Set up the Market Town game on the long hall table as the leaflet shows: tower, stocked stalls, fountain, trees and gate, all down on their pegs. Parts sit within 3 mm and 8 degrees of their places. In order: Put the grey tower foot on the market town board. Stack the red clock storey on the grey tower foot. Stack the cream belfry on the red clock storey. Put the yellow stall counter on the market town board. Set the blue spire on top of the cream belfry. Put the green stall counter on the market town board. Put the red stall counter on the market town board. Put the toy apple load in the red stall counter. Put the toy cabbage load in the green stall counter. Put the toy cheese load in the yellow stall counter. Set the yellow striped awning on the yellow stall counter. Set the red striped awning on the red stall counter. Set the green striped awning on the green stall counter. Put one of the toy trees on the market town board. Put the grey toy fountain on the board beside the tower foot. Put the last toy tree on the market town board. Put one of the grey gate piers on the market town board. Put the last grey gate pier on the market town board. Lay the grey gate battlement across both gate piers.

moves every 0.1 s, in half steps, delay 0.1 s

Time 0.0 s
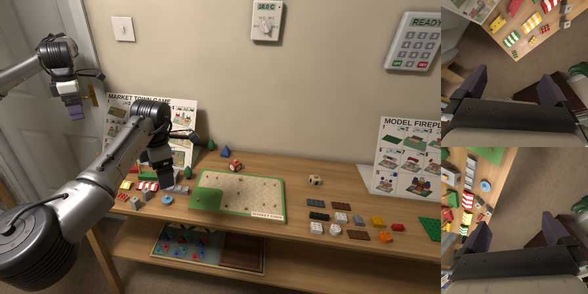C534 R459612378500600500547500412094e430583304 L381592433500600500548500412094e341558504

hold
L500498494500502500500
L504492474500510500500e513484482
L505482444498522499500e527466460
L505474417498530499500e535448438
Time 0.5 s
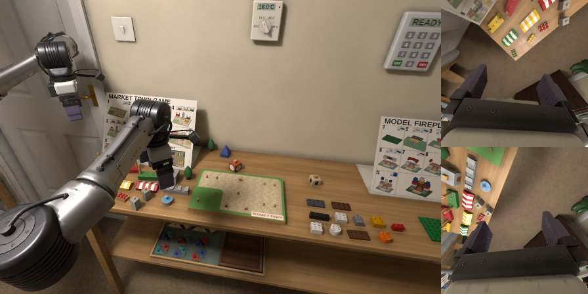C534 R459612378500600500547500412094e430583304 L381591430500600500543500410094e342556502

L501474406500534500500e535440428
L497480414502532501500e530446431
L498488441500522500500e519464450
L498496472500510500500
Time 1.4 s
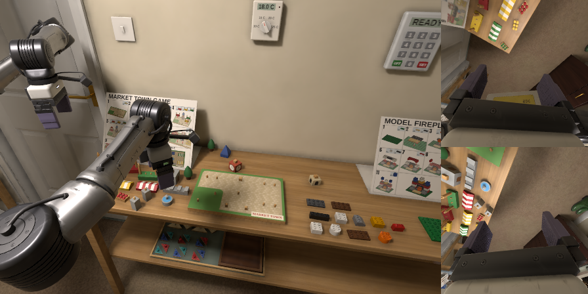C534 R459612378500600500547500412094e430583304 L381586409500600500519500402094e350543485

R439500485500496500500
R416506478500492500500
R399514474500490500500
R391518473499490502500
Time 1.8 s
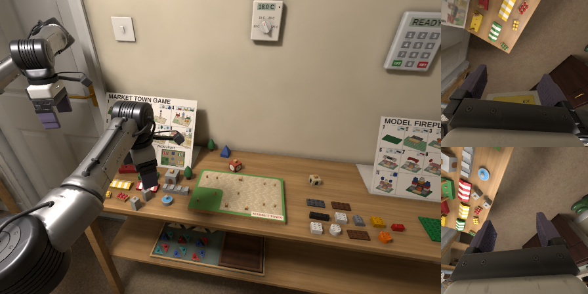C534 R447612375501600500550500413071e428583297 L381586409500600500519500402094e350543485

R394524473500490503500
R404528477500492503500e483502464
R431532483499494502500e489506475
R458528491e495508488
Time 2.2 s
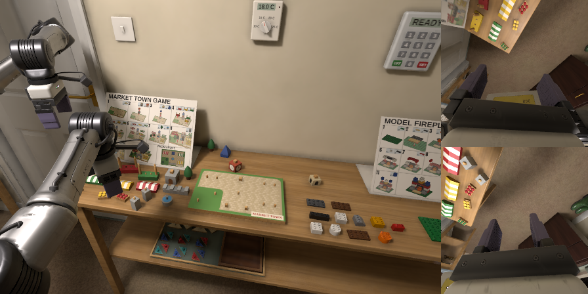C534 R425617370500600500556500417054e424585289 L381586409500600500519500402094e350543485

R481516497
R496506499
R500500500502500501500
R500500500
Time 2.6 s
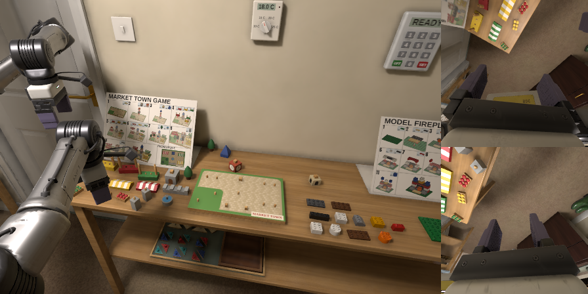C534 R419621368500600499557499418054e423586288 L381586409500600500519500402094e350543485

hold
hold
B502499502
B505496504
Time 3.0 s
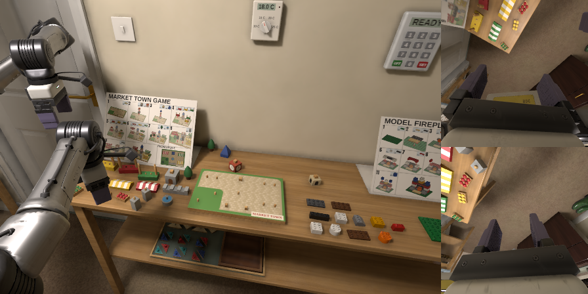C534 R419621368500600500557500418054e423586287 L381586409500600500519500402094e350543485

B508493508
B512491511
B515488514
B518485517
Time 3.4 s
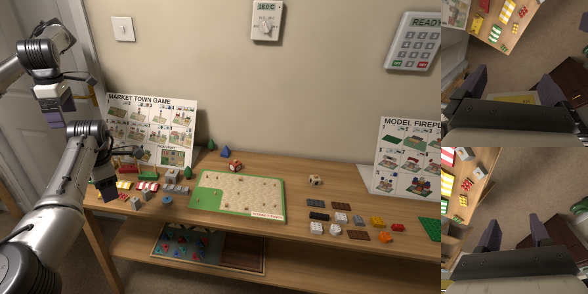C534 R424621371500600500559500419054e429586289 L385586411500600500521500402094e352543485

B521482520
B524479523
B527476526
B530472529
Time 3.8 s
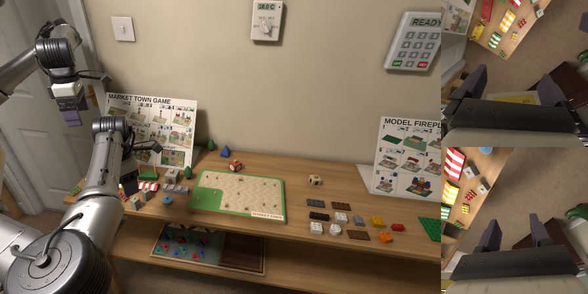C534 R437621376500600500564500423054e445586294 L395586413500600500527500404094e357543486

B532468531
B534465534
B536462536
B538458538
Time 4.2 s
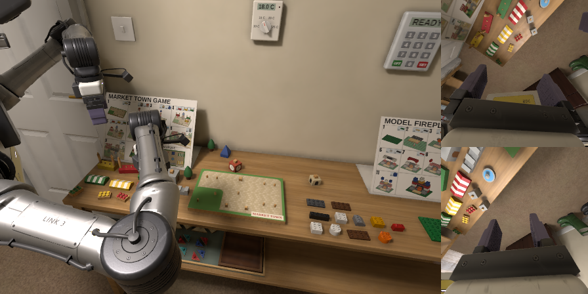C534 R456621383500600500571500430054e471586303 L411586417500600500536500407094e365543485

B539455540
B539451542
B539447543
B539444545
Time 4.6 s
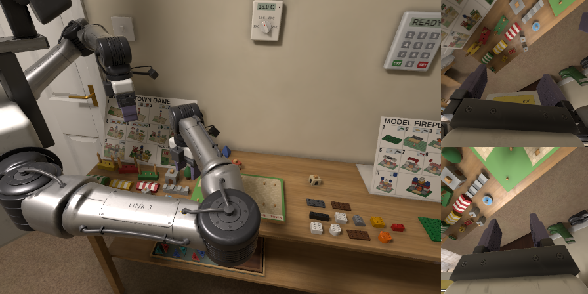C534 R479621393500600500579500439054e503586315 L431586421500600500548500412094e377543484

B539441546
B538438547
B536435547
B534433548
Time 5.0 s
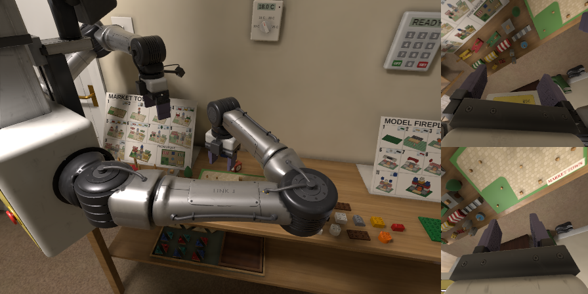C534 R505621403500600500587500451054e539586330 L453586424500600500559500419094e391543479

B531432549
B529430549
B527430549
B525429548
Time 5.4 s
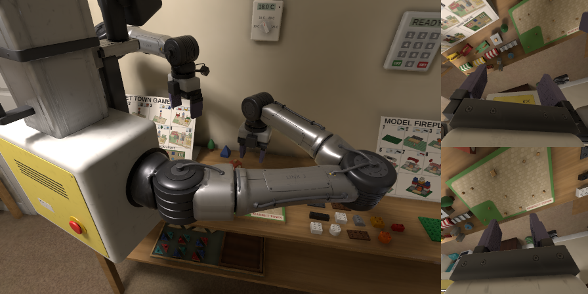C534 R530621413500600500593500464054e574586346 L475586426500600500570500429094e406543472

B521429548
B518430547
B515432546
B512433544
